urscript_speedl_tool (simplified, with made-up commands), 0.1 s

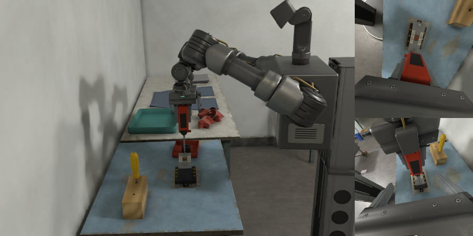R 14 481 1497, -2 57 -82, -100 0 2, 110. L 2 501 1416, 0 100 -2, -100 0 2, 42. Base. Camera 749, -2 33 94, 100 5 0

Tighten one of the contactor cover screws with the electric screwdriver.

right: speedl(in_tool([0.000, 0.000, 0.000, 0.00, 0.00, 0.00]), a=5)
right: rq_move(1)
left: speedl(in_tool([0.000, 0.000, 0.000, 0.00, 0.00, 0.00]), a=5)
left: rq_move(181)
set_base([0.000, 0.000, 0.00])
